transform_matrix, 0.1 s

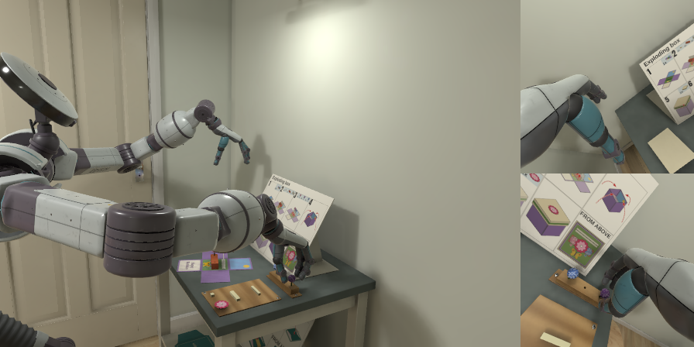R 834 -282 859, 5 -8 -100, 99 13 4, 33, tips 22 31 153, 34 85 155, 9 85 154. L 834 370 1098, 0 0 -100, -100 0 0, 119, tips 22 14 152, 30 -130 154, 6 -130 154. Base. Camera 350 -1244 1400, 35 91 -21, 93 -36 2
right matrix: -0.130 0.990 0.055 0.834 0.988 0.134 -0.079 -0.282 -0.085 0.044 -0.995 0.859; gripper: 0.033; thumb: 0.022 0.031 0.153; index: 0.034 0.085 0.155; middle: 0.009 0.085 0.154
left matrix: 0.001 -1.000 0.003 0.834 -1.000 -0.001 0.000 0.370 0.000 -0.003 -1.000 1.098; gripper: 0.119; thumb: 0.022 0.014 0.152; index: 0.030 -0.130 0.154; middle: 0.006 -0.130 0.154
base: 0.000 0.000 0.000

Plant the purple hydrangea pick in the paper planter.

right matrix: -0.129 0.990 0.058 0.834 0.988 0.134 -0.079 -0.282 -0.086 0.047 -0.995 0.852; index: 0.034 0.084 0.155; middle: 0.009 0.084 0.154
left matrix: 0.001 -1.000 0.003 0.834 -1.000 -0.001 -0.001 0.370 0.001 -0.003 -1.000 1.098
